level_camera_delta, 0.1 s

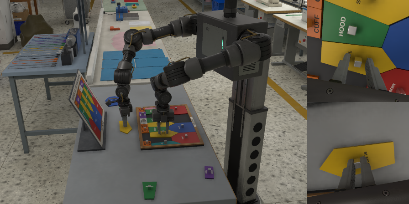R -177 934 1716, 0 100 0, -22 0 98, 12. L 36 926 1613, 0 100 0, 100 0 10, 31. Base. Camera 955, -1 42 91, 100 2 0

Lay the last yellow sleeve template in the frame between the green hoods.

R500490500500500500488 L500490499 B500500500
